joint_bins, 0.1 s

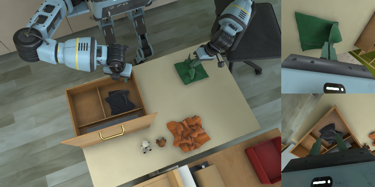R joints 136 40 -105 114 102 -82 -78, 453 -167 973, 1 -1 -100, 51 86 0, 47. L joints 117 60 -105 110 108 -55 40, 466 215 871, 0 -49 -87, -1 -87 49, 3. Torso joints 404. Base. Camera 902 -242 2017, -31 13 -94, 35 94 1

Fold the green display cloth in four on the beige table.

128 128 128 128 128 128 128 108 122 131 129 124 133 130 116 1 128 128 128 128
